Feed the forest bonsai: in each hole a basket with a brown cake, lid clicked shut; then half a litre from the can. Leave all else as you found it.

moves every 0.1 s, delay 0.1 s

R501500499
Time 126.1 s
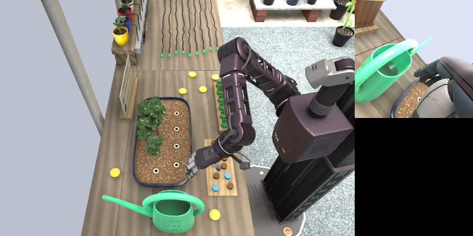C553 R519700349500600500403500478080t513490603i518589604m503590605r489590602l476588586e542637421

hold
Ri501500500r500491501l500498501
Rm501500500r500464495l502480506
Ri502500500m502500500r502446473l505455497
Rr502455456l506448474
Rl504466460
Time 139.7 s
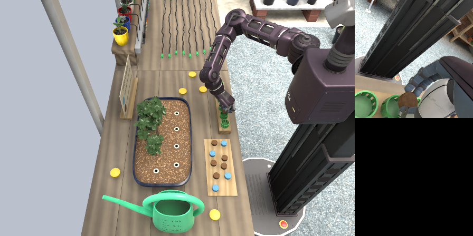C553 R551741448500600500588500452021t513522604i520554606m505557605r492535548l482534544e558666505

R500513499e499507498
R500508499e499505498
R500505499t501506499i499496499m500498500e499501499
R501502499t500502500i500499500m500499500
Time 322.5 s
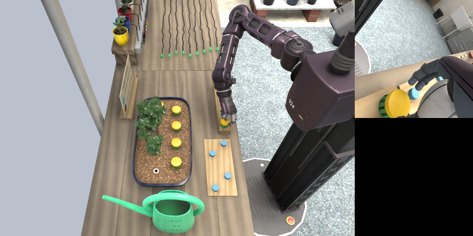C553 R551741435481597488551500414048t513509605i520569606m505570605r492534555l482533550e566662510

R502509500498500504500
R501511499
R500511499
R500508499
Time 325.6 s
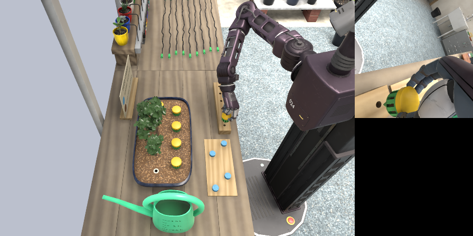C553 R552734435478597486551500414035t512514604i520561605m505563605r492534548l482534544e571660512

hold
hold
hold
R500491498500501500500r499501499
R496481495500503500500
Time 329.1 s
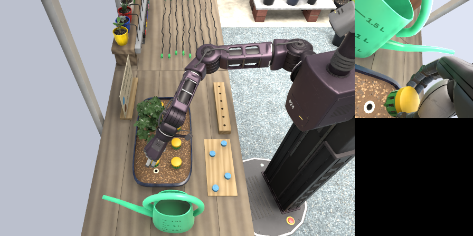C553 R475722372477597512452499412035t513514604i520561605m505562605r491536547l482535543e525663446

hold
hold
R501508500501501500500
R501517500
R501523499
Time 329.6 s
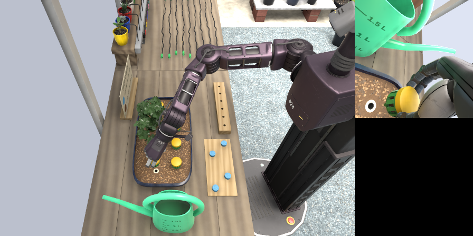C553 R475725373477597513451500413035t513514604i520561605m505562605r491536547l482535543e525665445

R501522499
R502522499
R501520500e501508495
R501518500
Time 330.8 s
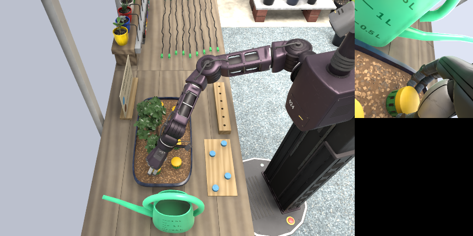C553 R475740373477597513451500413041t513511604i520564606m505565605r491536547l482535543e526673442

R501499499t500498500i500505500m500504500
Rr500498506l501498505
Rt500501500r500499503l500499502
Rl501498503
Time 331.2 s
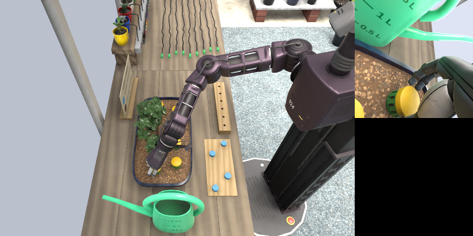C553 R475740373477597513451500413047t513509604i520569606m506569605r491534552l482533548e526673442

Rr500500502l501499502
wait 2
R501490499r500500502l500500501
R501479499
R501466499
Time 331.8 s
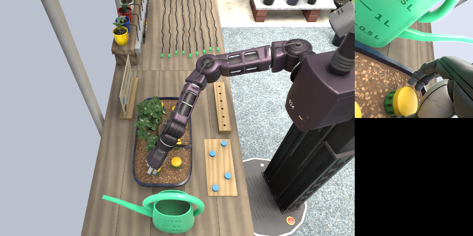C553 R475736373477597513451500413047t513509604i520569606m506569605r491534555l482532550e526671443

R502457499
R503450497500497499500
R506448494501493497500
R509448490501488496500e498469500
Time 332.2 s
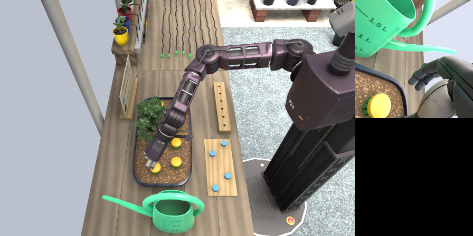C553 R476718372478597512455501411047t513509604i520569606m506569605r491534555l482532550e524661446

R513450487502485496500
R515451484502484495500
R516453483502484495500
R515458483502487495500
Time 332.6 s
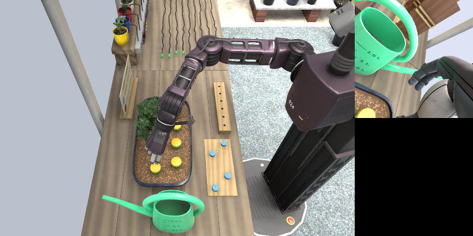C553 R481698366482598510475506403047t513509604i520569606m506569605r491534555l482532550e524651443

R514466484503490495500
R512477485502493496500
R510487487502495497500
R506494493
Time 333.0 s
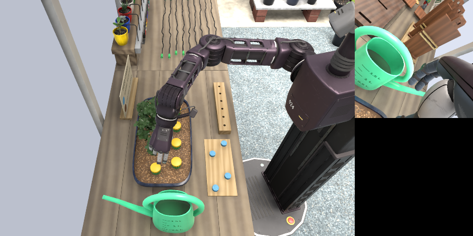C553 R486688360486598512487510401047t513509604i520569606m506569605r491534555l482532550e525647436

hold
R501500499500500500500
hold
R501500499
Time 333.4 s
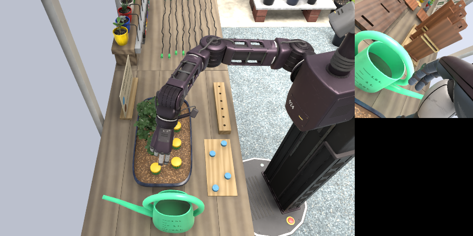C553 R486687360487598512487510401047t513509604i520569606m506569605r491534555l482532550e525646435

B499504500
B497516500
B493531500
B490544500
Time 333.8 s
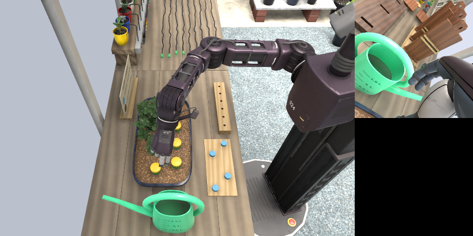C553 R488687355487599511487510401047t513509604i520569606m506569605r491534555l482532550e528646429

B488550500
B488550500
B489543500
B493529500
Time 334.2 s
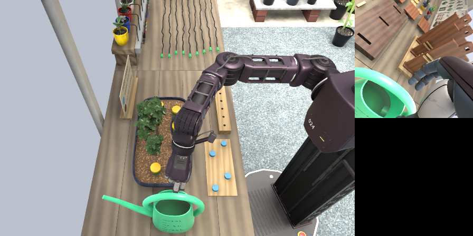C553 R500687334486598512487511401047t513509604i520569606m506569605r491534555l482532550e538646411

B497513500
hold
hold
hold
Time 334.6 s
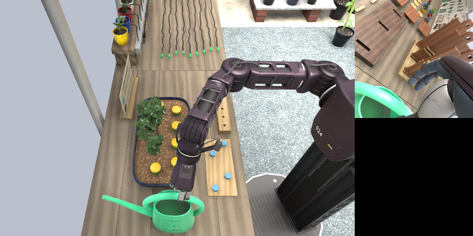C553 R501687333487598512487510401047t513509604i520569606m506569605r491534555l482532550e540646408

hold
hold
hold
hold
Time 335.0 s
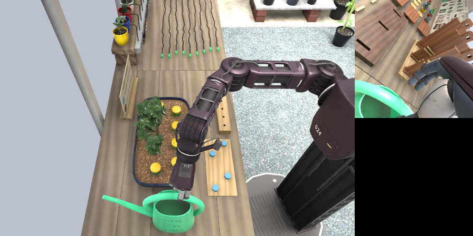C553 R501687332487598512487510401047t513509604i520569606m506569605r491534555l482532550e540646408

hold
hold
hold
R505506493501498499500
R508513487502495497500
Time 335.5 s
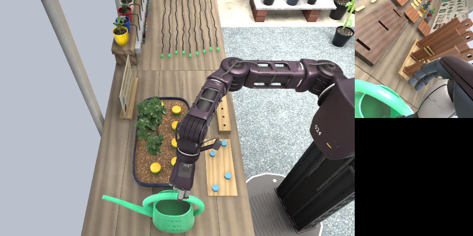C553 R501687332487598512487510401047t513509604i520569606m506569605r491534555l482532550e540647407

R509516485502494497500
R508513487502496497500
R506507492
R503502497501499500500
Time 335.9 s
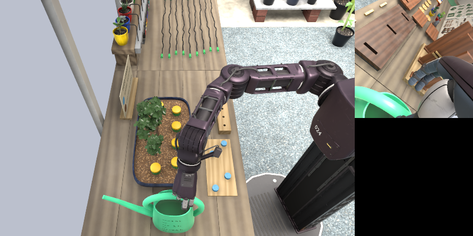C553 R504693327490599514494514401047t513509604i520569606m506569605r491534555l482532550e540650401

hold
R501499500
hold
hold
hold
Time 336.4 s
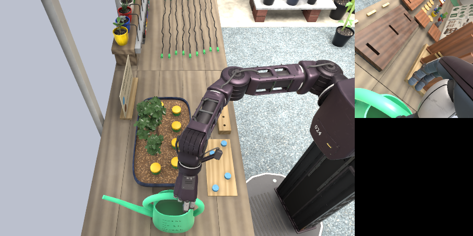C553 R505693327490598515495514401047t513509604i520569606m506569605r491534555l482532550e540650401

Rt513507501i500508499m500503501r500500501
Rt534524495i501524495m500515502r500498512l500500504
Rt545543482i502541485m499536497r498520539l497507525
Rt533557467i502541478m498547487r493562541l489535537
Rt501560461i501528481m498540483r494588513l481564522
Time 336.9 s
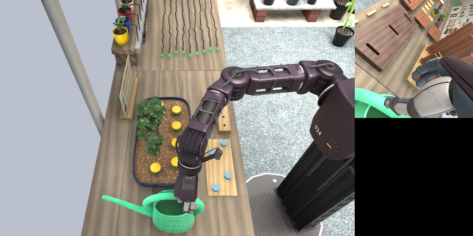C553 R505693327490598515495514401047t553537596i522600598m505594606r491538582l484534564e540650401

Rt488541471i500512489l485561502
Rt487519487i500504496m500512490r500530486l494533491
Rt494504499i499494505m500502497r501505496l500511492
Rt501499502i498476512m500485508r501491506l501501498
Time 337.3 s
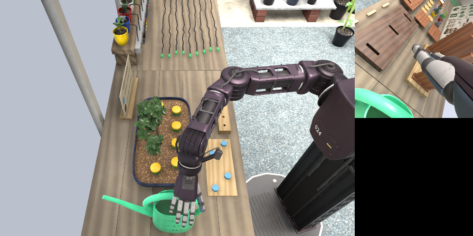C553 R504693327490598515495514401024t550586562i522619583m504627589r486618586l465596579e540650401

Rt503496503i497458509m500462512r502473510l503488504
Rt504495504i498459501m500452504r503457505l506471505
Rt504496502i499472494m500462496r502459497l507465499
Rr501476494
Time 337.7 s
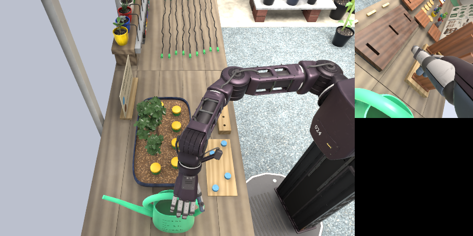C553 R504693327490598515495514401000t552582566i519575592m504583599r488583596l470577583e540650401

Rt501499501m500493496
Rr500497498l500496497
R501502500
R502512500l500498499
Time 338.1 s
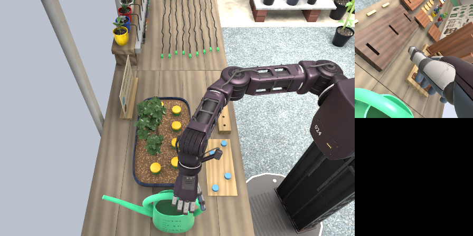C553 R504693327490598515495514401000t554581567i519568589m504571593r489567590l473559577e540650401

R502524502499500499500
R500532504
R498536506
R498534506
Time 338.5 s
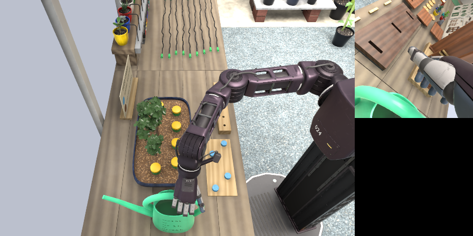C553 R504703329491599514495513401000t554581567i519568589m504571593r489566589l473557577e540657403

R499530506e500513504
R500523507
R500517508
R501511507
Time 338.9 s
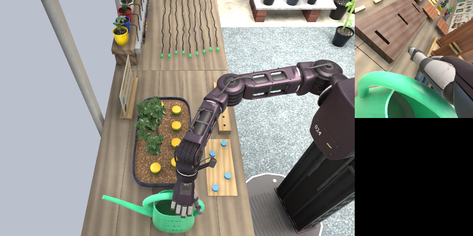C553 R503715331491599514495513401000t554581567i519568589m504571593r489566589l473557577e540662405

R501506506
hold
hold
R501500499
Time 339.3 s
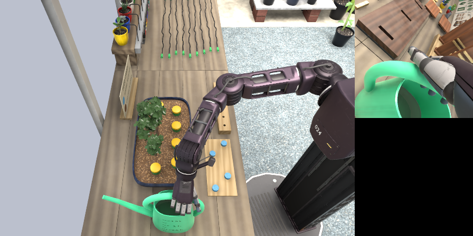C553 R503717334491599514495513401000t554581567i519568589m504571593r489566589l473557577e540663407

Ri500489494m500487494r501488493l501491494
hold
Ri500490494m500488493r501489493l501492494
Ri499491493m500491492r500491492l501493493
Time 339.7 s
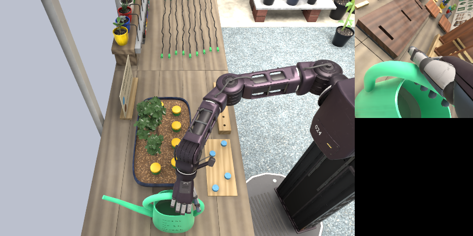C553 R503717334491599514495513401000t554581567i519558583m504560588r490556583l474550572e540663407

Ri499492492m500492491r500492491l501494493
Ri500493492m500492491r500493491l501495493
Ri500495491m500494491r500494491l500500501
Ri500495491m500494490r500495491
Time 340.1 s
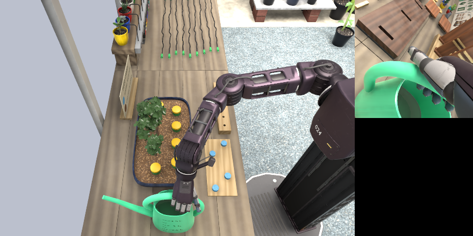C553 R503717334491599514495513401000t554581567i519549574m504550577r490546573l476543564e540663407

Ri500500501m501494490r500495490
Ri500501502m500494490r500495490l500501500
Rm500495490r500496490
Ri500499499m500500499r501500500l500499499
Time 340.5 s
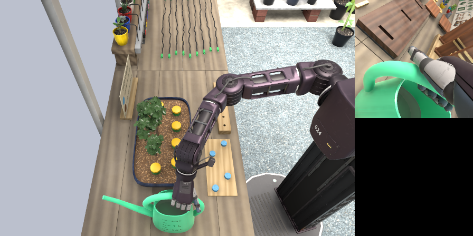C553 R503718334491599514495514401000t554581567i519548573m504543566r490540561l475545567e540663407

Ri500499498m500500499r500500499l500499498
Ri500498497m500500497r500500498l500498498
Ri500497496m500499496r499500497l500498498
Ri500498496r500500497l500498498
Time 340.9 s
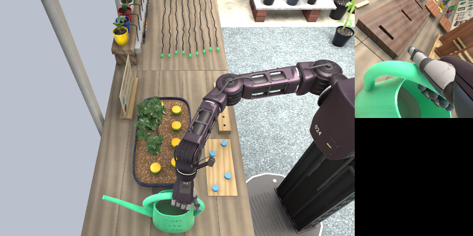C553 R503718334491599514495514401000t554581567i518547571m504542565r490539560l475543565e540663407

Ri500498495m500499496r500500497l500498497
Ri500498495m500499495
Ri500498495r500500496l500499497
Ri500498495m500499494r500500496l500499497
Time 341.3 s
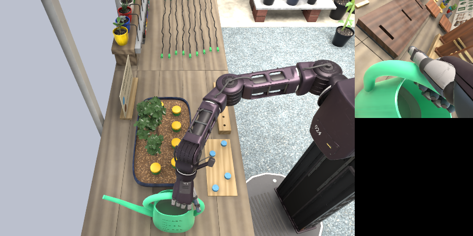C553 R503718334491599514495514401000t554581567i519545569m504541563r490538559l475541562e540663407

Ri500498495r500500496
Ri500498495r500500496l500499498
Ri500498495m500499494r500500496l500499498
Ri500498495r500500496
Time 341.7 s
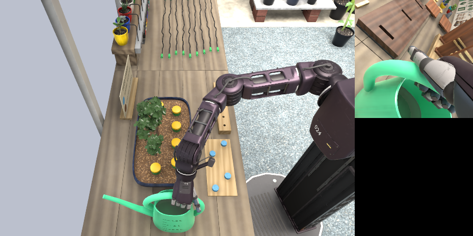C553 R503718334491599514495513401000t554581567i519543568m504540562r490538558l476541560e540663407

Ri500498495r500500496l500499498
Ri500498495r500500495
Ri500498495m500500494l500499498
Ri500498495
Ri500498495r500500495l500499498
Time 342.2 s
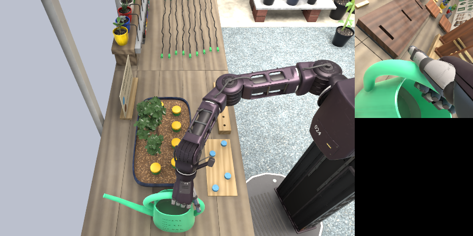C553 R503718334491599513495513401000t554581567i518541566m504539561r490537557l476540560e540663407

R502496500i500498495m500500494
R502494500i500499495l500499498
Ri500499494
Ri500499494m500500494r499500495
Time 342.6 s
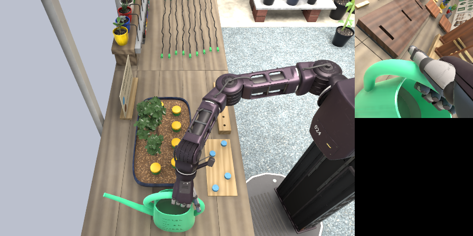C553 R503718334491599514495513401000t554581566i518539564m504539560r490536556l476539560e540663407

hold
Ri501499495m500500494
Ri501499495r500500495
R502494499i501499494m500500494
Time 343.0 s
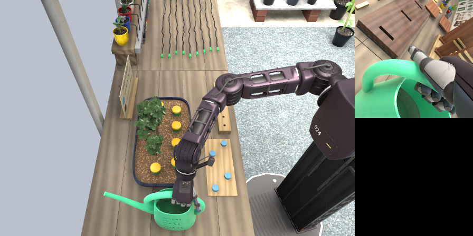C553 R503718334492599514495513401000t554581566i518537562m504538560r490535555l476539559e540663407

R502492499
R502487499i500500494r500501495l500499497
R502483499i500500494m500500494r500501495
R502479499
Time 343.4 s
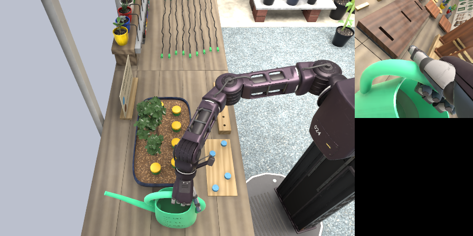C553 R503716334492599514495513401000t554581566i519535559m504537559r490534553l476538559e540662407

R502475498i500500495m500500494r500501495
R503477498501500503500i500500495
R503481499i500500495m500501494l500499497
R502487500i500500495m500501494r500501495
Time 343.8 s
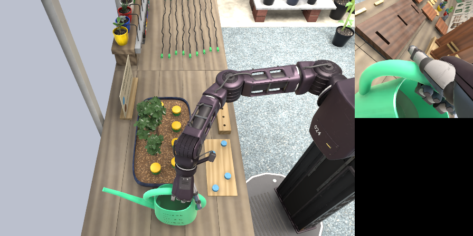C553 R503708333491599514495514401000t555581566i518534558m504536559r490533552l476538559e539658408

Ri500500495
Ri500500495m500501494
Ri500500495r500501495
Ri500500495m500501494
